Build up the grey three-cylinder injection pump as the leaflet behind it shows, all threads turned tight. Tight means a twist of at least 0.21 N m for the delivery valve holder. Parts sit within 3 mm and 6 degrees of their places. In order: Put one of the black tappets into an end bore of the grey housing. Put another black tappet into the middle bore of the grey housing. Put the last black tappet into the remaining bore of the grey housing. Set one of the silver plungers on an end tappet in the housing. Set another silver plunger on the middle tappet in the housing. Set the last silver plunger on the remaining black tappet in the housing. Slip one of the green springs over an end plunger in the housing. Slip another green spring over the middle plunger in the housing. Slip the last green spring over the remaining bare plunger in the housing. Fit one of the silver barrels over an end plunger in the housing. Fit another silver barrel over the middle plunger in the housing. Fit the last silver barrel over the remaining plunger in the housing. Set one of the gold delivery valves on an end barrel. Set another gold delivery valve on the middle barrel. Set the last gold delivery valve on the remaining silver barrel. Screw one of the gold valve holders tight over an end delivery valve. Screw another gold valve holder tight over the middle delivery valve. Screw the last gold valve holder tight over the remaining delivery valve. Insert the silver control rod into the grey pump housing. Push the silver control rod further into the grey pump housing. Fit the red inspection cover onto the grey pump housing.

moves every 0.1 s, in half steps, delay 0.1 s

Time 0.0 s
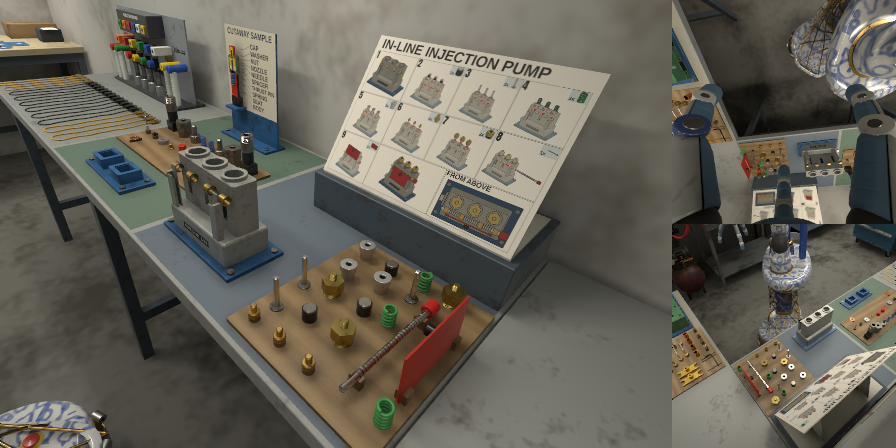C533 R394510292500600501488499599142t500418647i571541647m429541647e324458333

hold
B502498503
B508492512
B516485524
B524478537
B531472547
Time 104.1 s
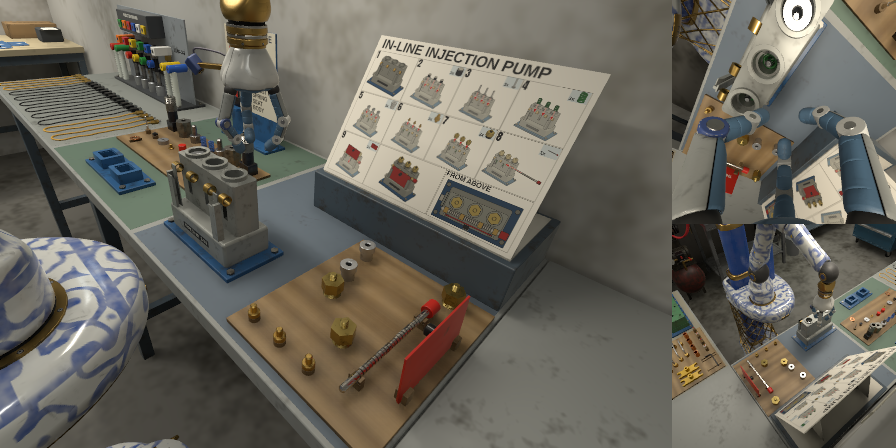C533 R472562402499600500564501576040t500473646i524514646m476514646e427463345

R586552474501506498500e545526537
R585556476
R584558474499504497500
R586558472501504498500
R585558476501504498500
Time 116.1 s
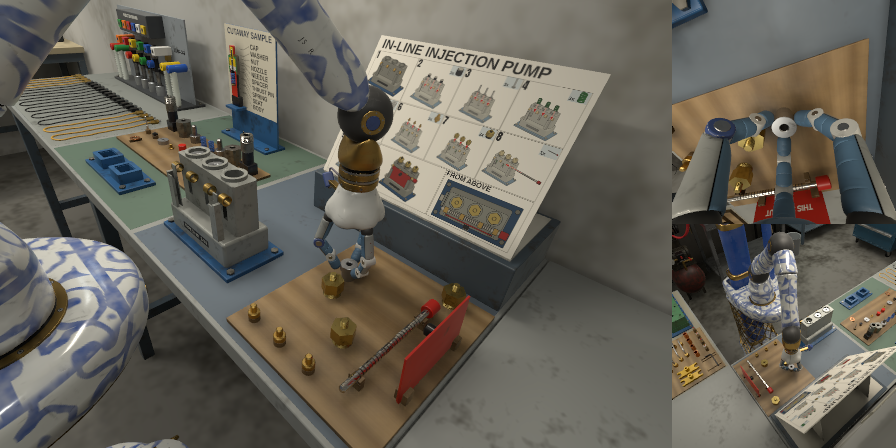C533 R513600372500600500600500495028t500479646i519511647m481511647e456481357

Rt500506497i491494495m509495495
Rt500509496i488493494m512493494
Rm510494495
Rt500508497i490495496
Rm510495496
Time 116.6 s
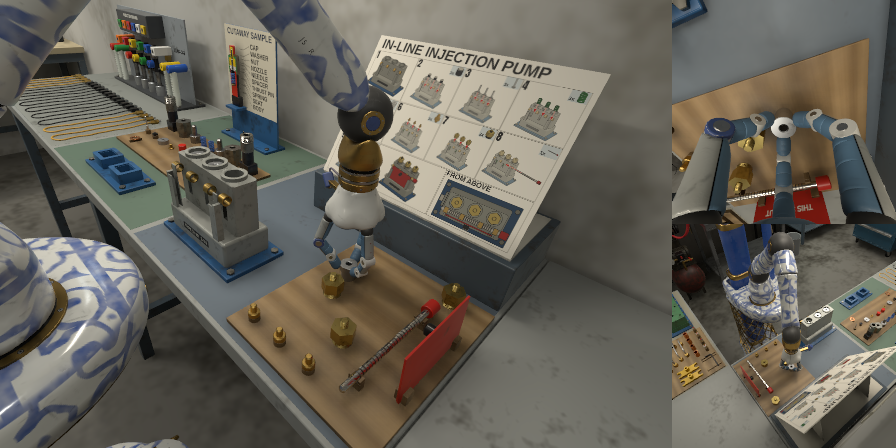C533 R513601372500600500600500495025t500479645i517510645m482510645e456481357

hold
R500494500i490494495
R496466501
R491436503
R477420507
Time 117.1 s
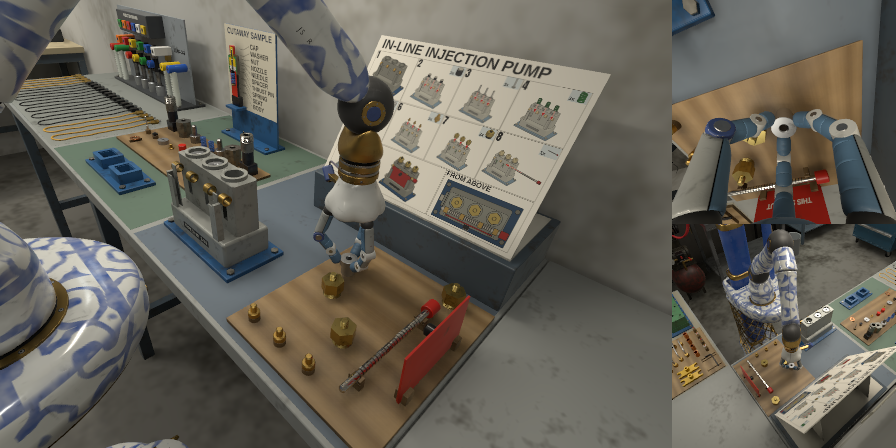C533 R513595372500600500600500495025t500480645i517510646m482510646e454480356

R465416512
R458414514
R458414514
R453418515
R446424519
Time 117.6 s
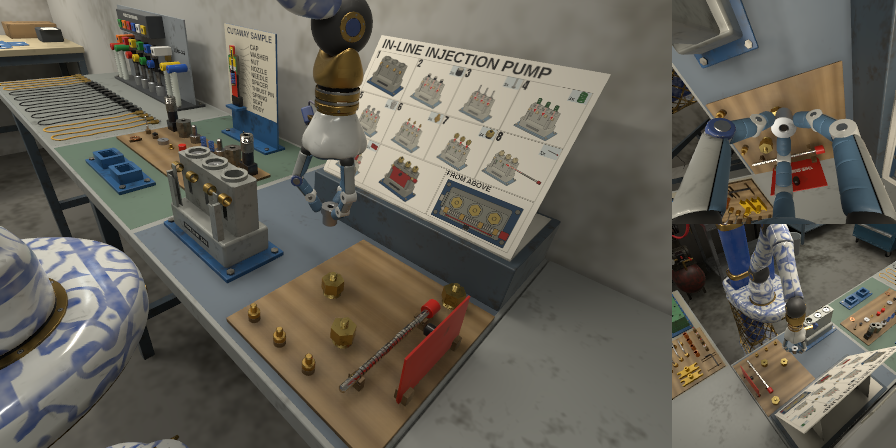C533 R503572376500600500600500495025t500480645i517510646m482510646e440468349

R437434522
R427448525
R418466529
R413482531500500500500
R412492533
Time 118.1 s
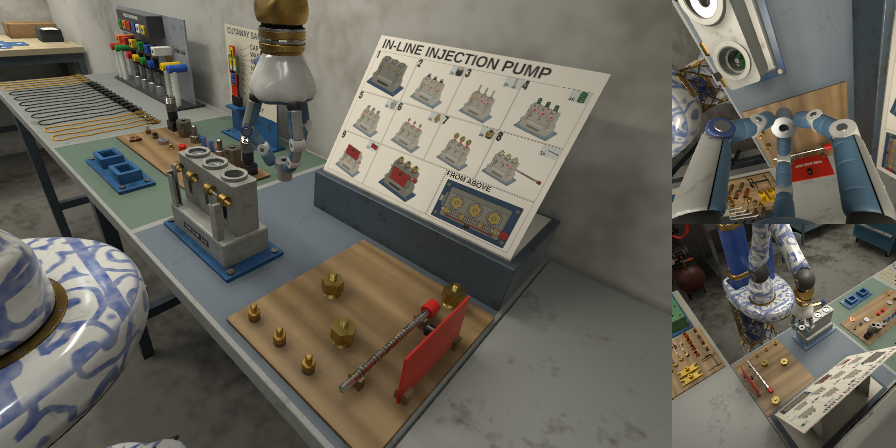C533 R483558383500600500600500495025t500480645i517510646m482510646e425461338

R415496530
R432500523
R451500516
R474500511
R490498505
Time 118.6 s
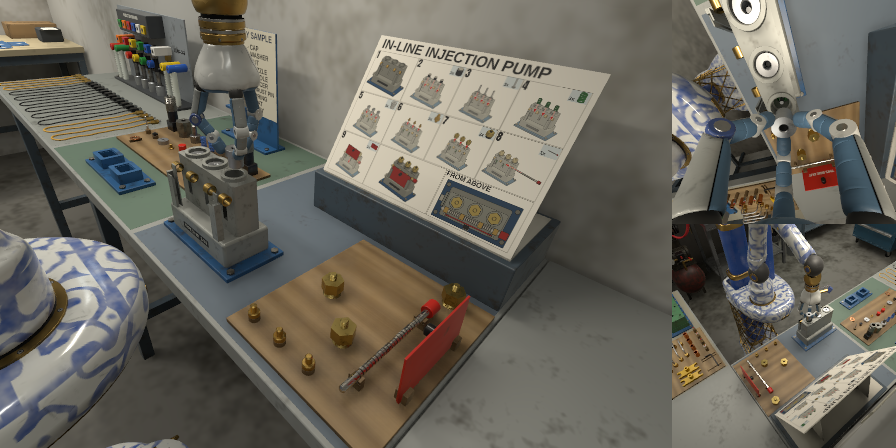C533 R464558389501600500600499495024t500480645i517510646m482510646e418459332

hold
hold
hold
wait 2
R500516500i491493495m511495495
R502532501
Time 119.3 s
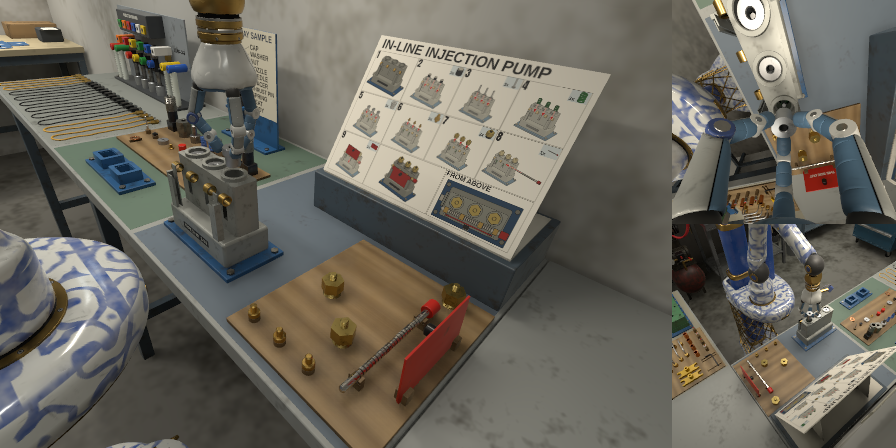C533 R464558389500600500600500495024t500480645i517510646m482510646e418459332

R501536503
R499532502
R498520499
hold
hold
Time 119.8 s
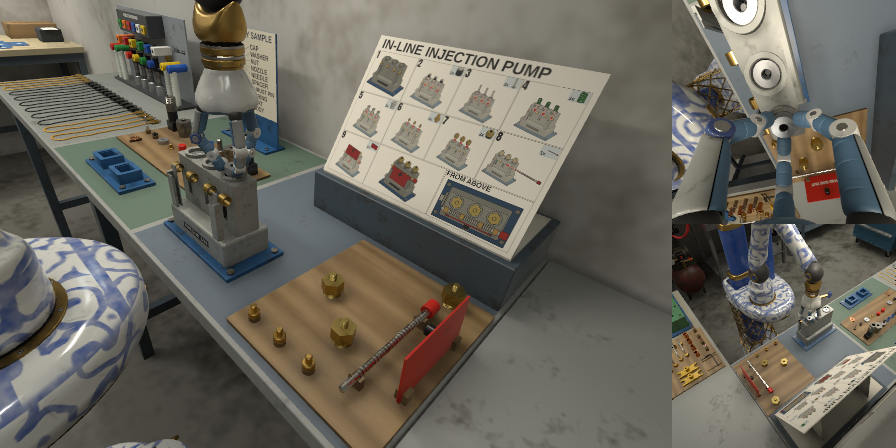C533 R464566389500600500600500495024t500480646i518510646m483510646e420460336

hold
Rt500506498i492496497m508496497
Rt500502499i497499499m503499499
Rt500499500i501500500m499500500
Rt500499500i501500500m499501500
Rt500498500i501500500m499501500
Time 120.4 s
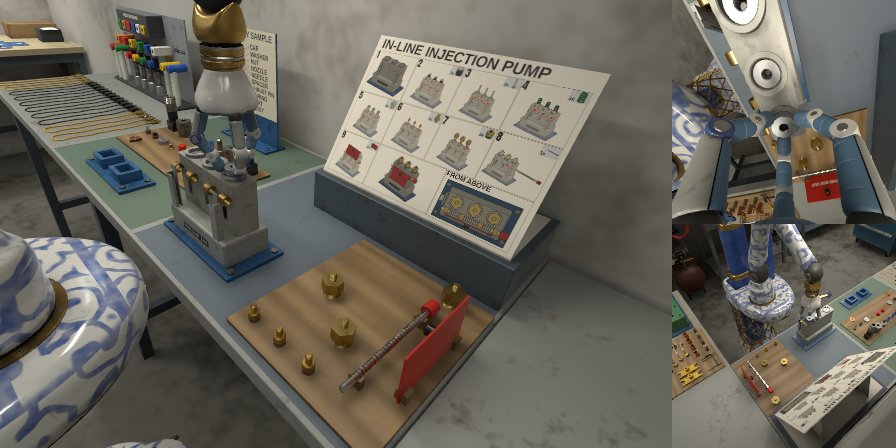C533 R464566389500600500600500495027t500478646i519510646m482511646e420460336

Rt500498500i502501500m498501500
Rt500497500i503502500m497502500
Ri503502500m497502500
Rt500498500
Rt500499501
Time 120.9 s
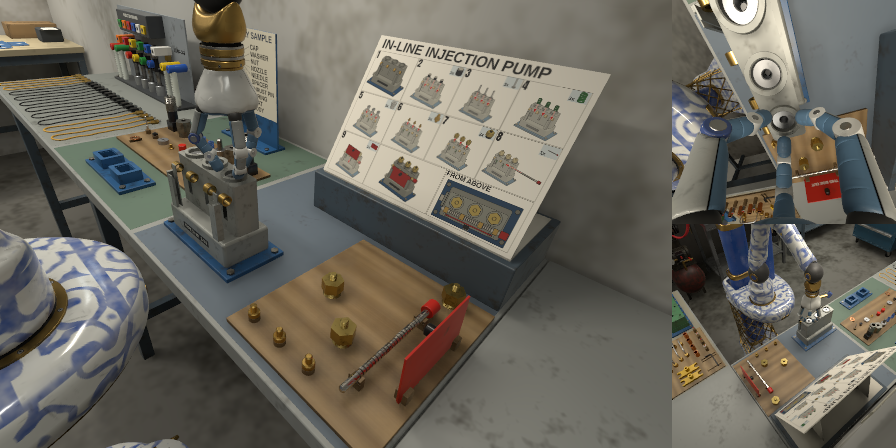C533 R464566389500600500600500495033t500475646i521512646m479513646e420460336

Rt500499501
Ri501501500m499500500
hold
R502498494t500503500i498499501m501499501
R508488473t500506500i496498501m503498501
R517480447i496498500m504498500
R524486422t500505500i495497500m505497500
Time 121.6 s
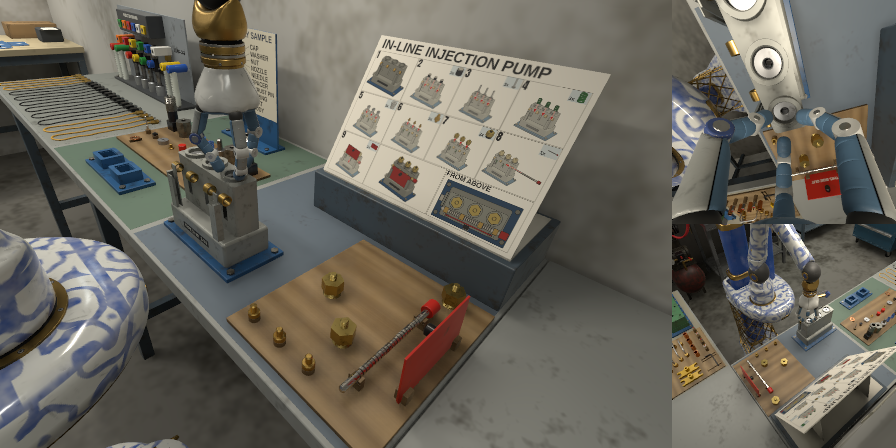C533 R465564385500600500600500495031t500478647i521512647m479512647e419459334

R529502406t500501499i498499499m502499499
R530524405t500505498i494496497m506496497
R526542410t500501500i498499500m502499500
R524564424t500501499i497499499m502499499
R520580437t500504499i494497498m506497498
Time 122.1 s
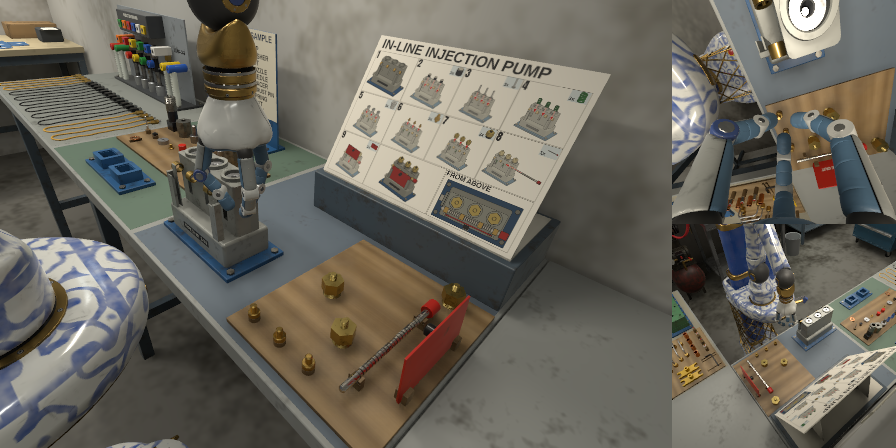C533 R473570361500600501600500495020t500483646i515509646m484509646e418458324

R516590448t500509496i489494494m511494494
R514592456m509494495
R511576466t500495502i506503503m495503503
R508554473t500492504
R505530485
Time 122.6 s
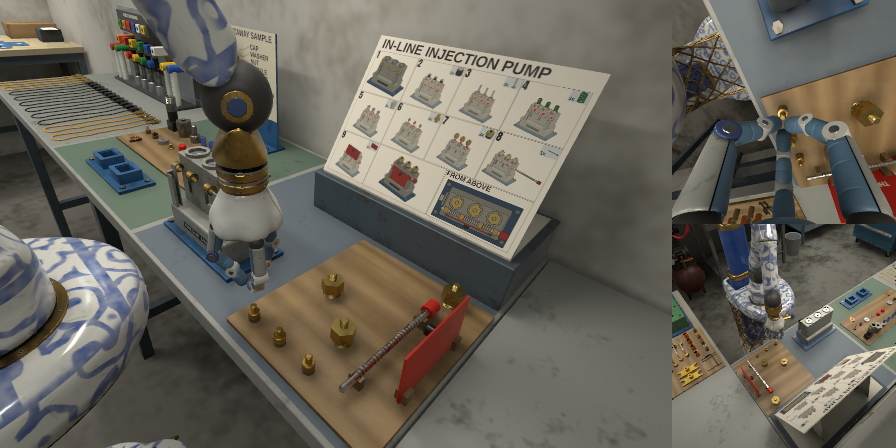C533 R477592348500600500600500495010t500486644i510506644m489506644e431462337

R502510494500500500500
R500502500
hold
hold
hold
hold
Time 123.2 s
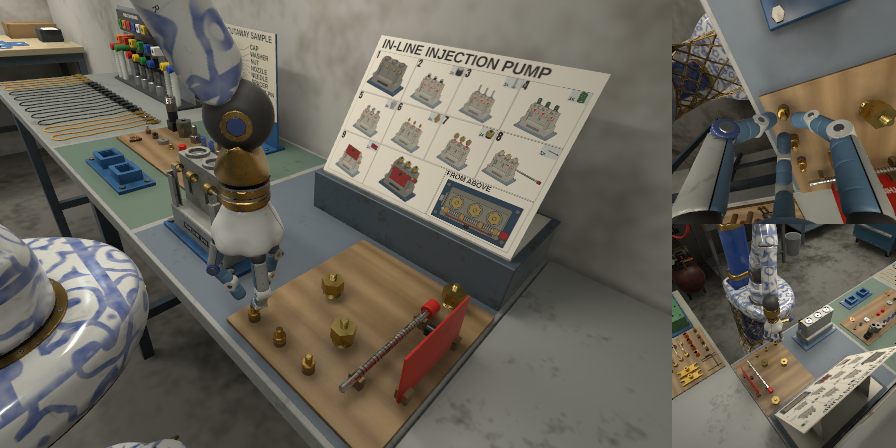C533 R477595347500600500600500495020t500482647i515509646m485509646e434463339

R501512498
R501524498
R503526499
R501520498
R500512500
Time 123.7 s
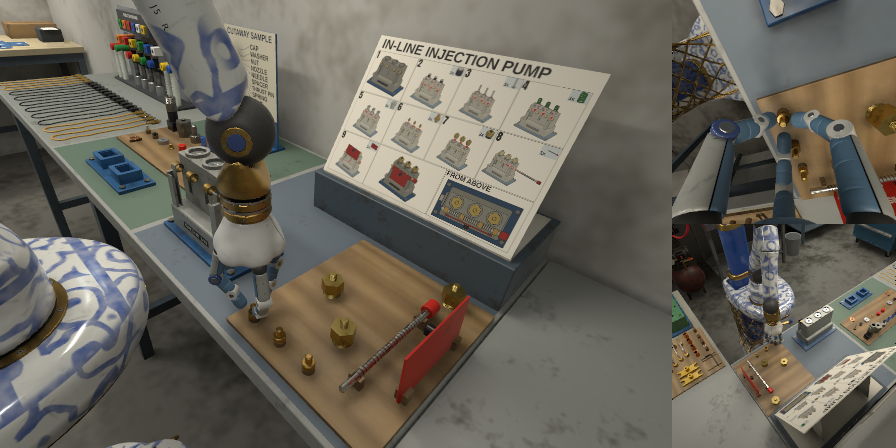C533 R478600347500600500600500495020t500482647i515509646m485509646e438465341

R500504500
hold
Rt500503500i498499500m501499500
Rt500505500i497498500m503498500
Rt500505500i496498500
Rt500505500i496498500m503498500
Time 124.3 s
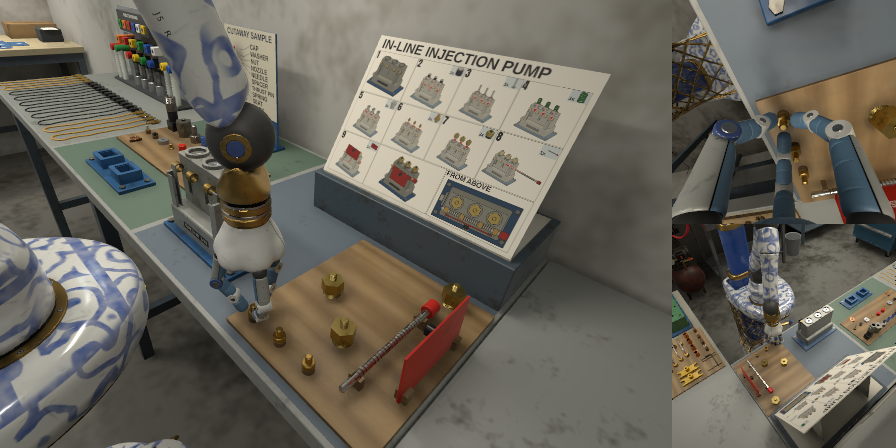C533 R477601347500600500600500495016t500485647i514508646m486508646e440466342

Rt500505500i496498500m503498500
Rt500505500i496498500m503498500
Rt500500499i496498500m504498500
Rt500503498i497498498m503498498
Rt500507497i493496496m507496496
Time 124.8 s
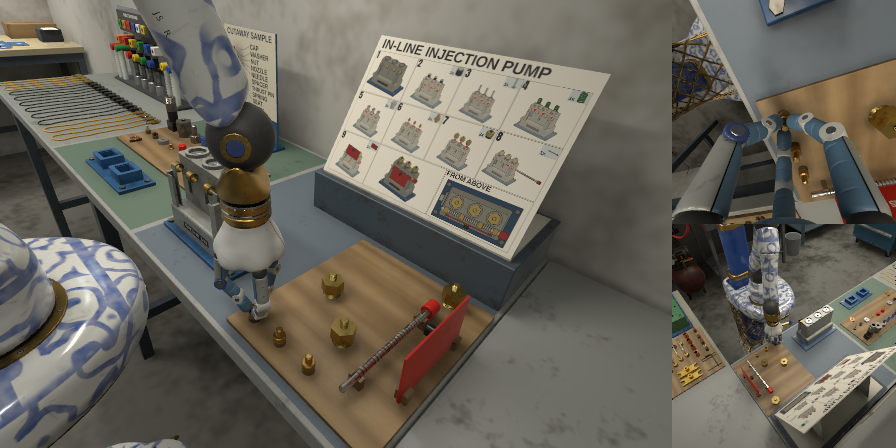C533 R477601347500600500600500495007t500489647i510506647m489506647e439466342

Rt500508496i492496495m507496495
Rt500507497
Rt500506497
hold
hold
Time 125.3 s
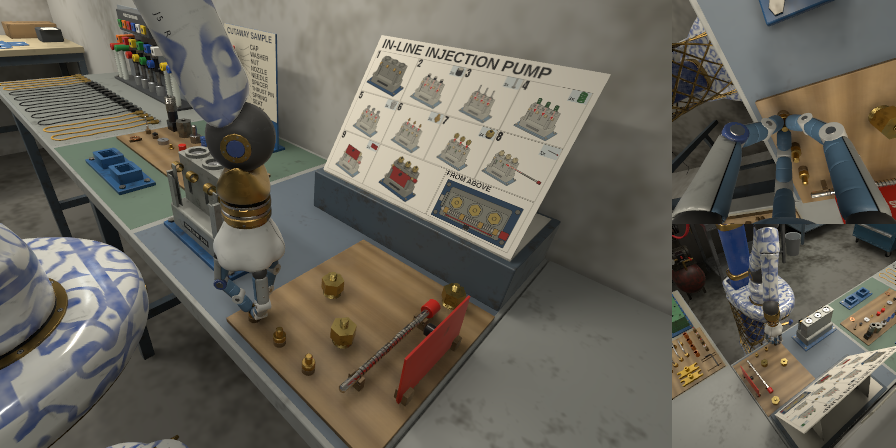C533 R477601347500600500600500495006t500491646i509506646m490506646e440466342

R500478500
R499454502
R489432515
R482416532
R476410545
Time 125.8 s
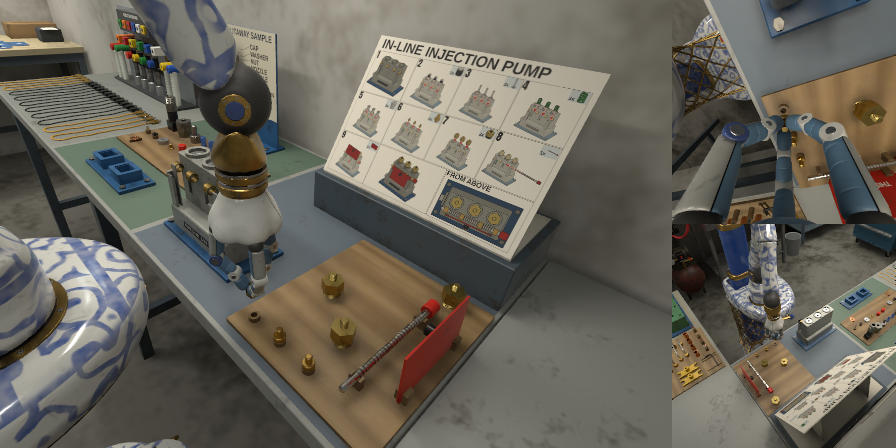C533 R476589349500600500600500495006t500491646i509506646m490506646e431462337

R471412554
R469414559
R466418563
R461428572
R458442581
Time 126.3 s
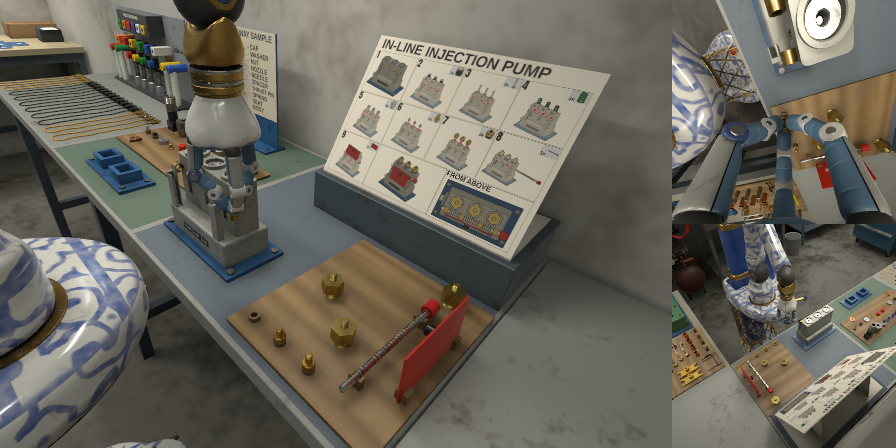C533 R467566365500600500600500495006t500491646i509506646m490506646e416458322

R454460588
R450476593
R449490597
R449498597
R449500597502500501500
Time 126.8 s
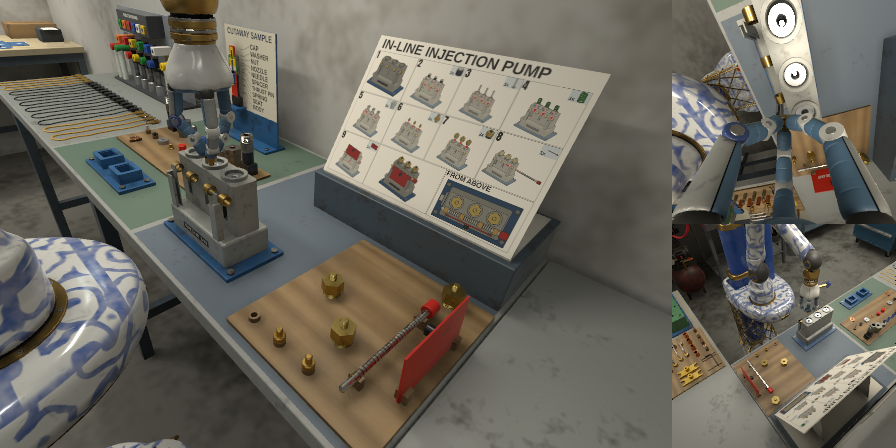C533 R454558390500600499600500495006t500491646i509506646m490506646e416458327

R450500593
R460500575
R470500556
R484500531
R495500511
